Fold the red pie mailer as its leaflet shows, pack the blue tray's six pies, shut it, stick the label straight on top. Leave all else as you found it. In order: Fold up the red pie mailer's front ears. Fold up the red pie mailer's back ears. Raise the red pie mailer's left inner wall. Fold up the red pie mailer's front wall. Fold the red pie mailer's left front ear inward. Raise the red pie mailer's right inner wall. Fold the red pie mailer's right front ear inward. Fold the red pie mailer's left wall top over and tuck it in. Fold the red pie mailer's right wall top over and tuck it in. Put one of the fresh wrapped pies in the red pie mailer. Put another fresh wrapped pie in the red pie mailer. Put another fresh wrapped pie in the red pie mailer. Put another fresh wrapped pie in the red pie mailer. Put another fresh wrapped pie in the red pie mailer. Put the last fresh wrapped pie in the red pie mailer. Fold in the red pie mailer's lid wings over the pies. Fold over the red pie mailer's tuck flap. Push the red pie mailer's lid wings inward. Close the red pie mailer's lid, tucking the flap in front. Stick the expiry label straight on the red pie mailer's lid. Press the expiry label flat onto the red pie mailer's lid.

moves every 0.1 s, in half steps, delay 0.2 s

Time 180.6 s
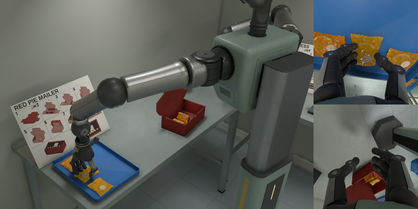C532 R597727665499599484540486410030t500475645i523523647m500523646r477523647e664624676 L432755525500600500582500443041t500531645i523472646m500472646r477471646e471634483

hold
Lt500497500i500502501m500502501r500501501
Lt500495500i500504501m500504501r500504501
Li500504500m500504500
L504502494t500494500i500505500m500505500r500505500
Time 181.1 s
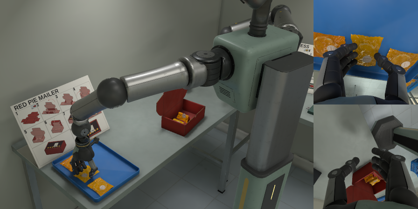C532 R597727665499599484540486410030t500475645i523523647m500523646r477523647e664624676 L432755525499600500582501443039t500530645i523472647m500473646r477472646e471634482

Lt500494500i500506500m500506500r500505500
Lt500494500r500505500
Lt500494500i500505500m500506500r500505500
Lt500494500i500506500m500506500r500505500
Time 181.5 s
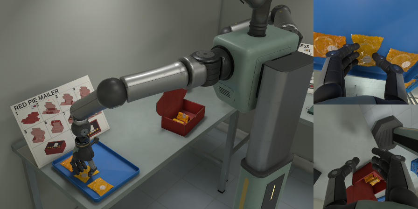C532 R596727665499599484540486410030t500475645i523523647m500523646r477523647e664624676 L432755525499600500582501443030t500524645i523477647m500477647r477475647e471634482

Lt500494500i500506500m500506500r500505500
L506502494t500494500i500506500m500506500r500505500
Lt500493499i500507499m500507499r500506499
Lt500493499i500507499m500507499
